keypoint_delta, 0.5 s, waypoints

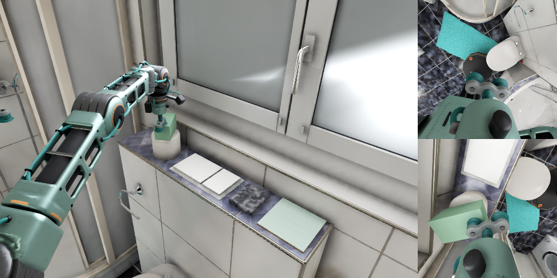R -168 511 920, 1 100 2, -13 2 -99, 0. L -520 336 633, 0 100 0, 100 0 4, 40. Camera 668, 0 52 85, 100 -1 0

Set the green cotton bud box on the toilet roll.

R500501498499501495499500495 L500500500
